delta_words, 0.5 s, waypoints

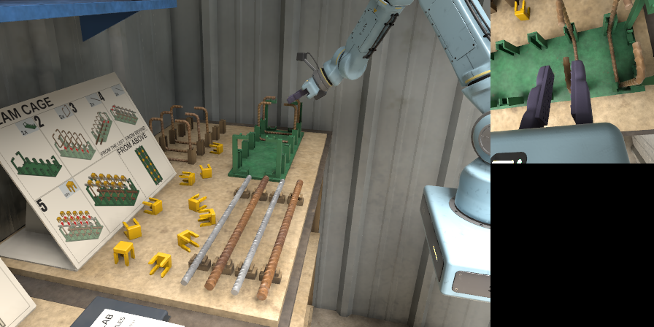R 147 300 1226, -79 58 20, 26 2 96, 21. Base. Camera 468, 0 39 92, 100 0 0

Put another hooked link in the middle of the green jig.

R left 71 up 34 near 10 tipaway 1 open 3
